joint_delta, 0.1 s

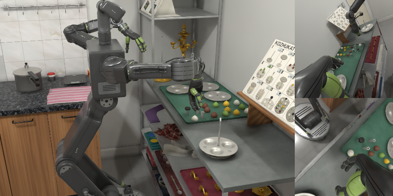R joints 101 40 -106 105 90 -76 -32, 455 -194 135, 16 -59 -79, -2 80 -60, 48, tips 15 15 124, 24 78 126, 6 78 125, -10 40 66, -21 39 60. L joints 78 129 -54 133 140 -65 -36, 231 345 312, 11 -11 -99, -72 67 -16, 96, tips 15 12 123, 21 -106 124, 4 -106 125, -13 -107 122, -28 -104 102. Torso joints 454. Base. Camera -121 -1633 800, 20 91 -37, 98 -22 -1

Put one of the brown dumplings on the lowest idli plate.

R494466537449526518557499t500500500i500500500m500500500r500499499l500500500 L500500500499500500500500 B500500500
